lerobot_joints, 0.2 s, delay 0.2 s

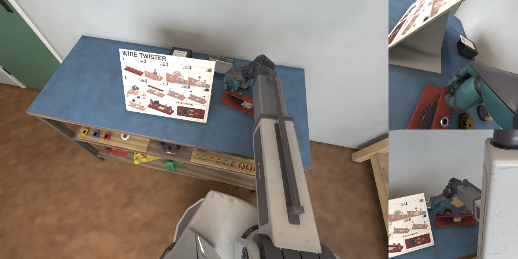R joints -28 83 167 33 -65 -65, 615 408 920, -1 -1 -100, 11 99 -1, 19, tips 15 30 122, 24 64 123, 6 64 122, -8 29 69, -16 30 59. Torso joints 703. Base. Head 34 63. Camera 6 207 1663, 37 26 -89, 57 -82 0
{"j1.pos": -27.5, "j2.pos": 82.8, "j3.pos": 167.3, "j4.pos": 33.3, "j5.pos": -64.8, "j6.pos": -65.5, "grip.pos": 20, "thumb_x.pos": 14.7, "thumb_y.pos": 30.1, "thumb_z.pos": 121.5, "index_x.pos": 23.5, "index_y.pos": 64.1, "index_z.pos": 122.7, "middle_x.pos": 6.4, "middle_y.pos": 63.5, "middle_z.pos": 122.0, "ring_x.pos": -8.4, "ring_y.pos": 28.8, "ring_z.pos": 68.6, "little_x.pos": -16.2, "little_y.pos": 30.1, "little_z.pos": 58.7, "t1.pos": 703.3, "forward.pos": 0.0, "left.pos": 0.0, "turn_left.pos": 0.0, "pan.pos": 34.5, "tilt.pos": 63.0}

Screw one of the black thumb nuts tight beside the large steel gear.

{"j1.pos": -33.1, "j2.pos": 82.1, "j3.pos": 114.1, "j4.pos": 7.9, "j5.pos": -45.6, "j6.pos": -13.2, "grip.pos": 22, "thumb_x.pos": 14.8, "thumb_y.pos": 28.6, "thumb_z.pos": 121.7, "index_x.pos": 23.5, "index_y.pos": 65.2, "index_z.pos": 122.6, "middle_x.pos": 6.5, "middle_y.pos": 64.5, "middle_z.pos": 122.1, "ring_x.pos": -8.4, "ring_y.pos": 28.8, "ring_z.pos": 69.6, "little_x.pos": -16.2, "little_y.pos": 30.1, "little_z.pos": 59.7, "t1.pos": 703.2, "forward.pos": 0.0, "left.pos": 0.2, "turn_left.pos": 0.0, "pan.pos": 34.4, "tilt.pos": 63.0}
